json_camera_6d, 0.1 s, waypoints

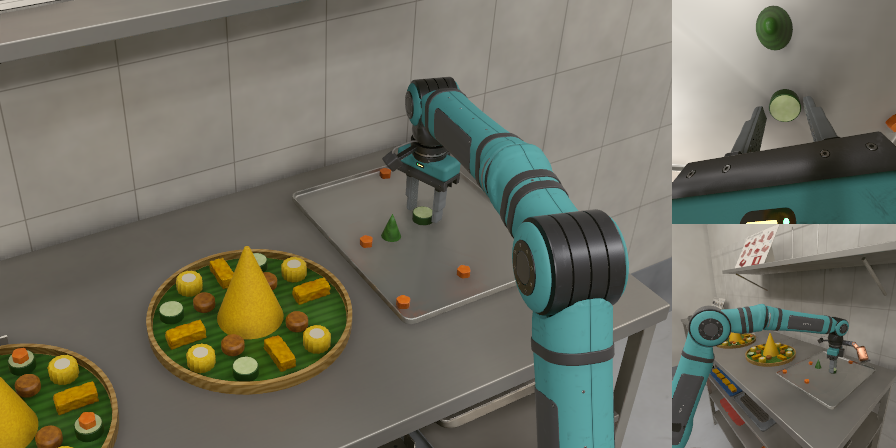R 165 -28 1745, -2 81 58, -73 -41 55, 49. Base. Camera 1023, 2 -81 -58
{"arm": {"position": [0.165, -0.028, 1.745], "rotation": [-0.686, 0.414, -0.598, -0.727, -0.408, 0.552], "gripper": 0.049}, "base": [0.000, 0.000, 0.000]}

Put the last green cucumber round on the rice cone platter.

{"arm": {"position": [0.165, -0.023, 1.749], "rotation": [-0.686, 0.419, -0.594, -0.727, -0.409, 0.552], "gripper": 0.046}, "base": [0.000, -0.001, 0.000]}
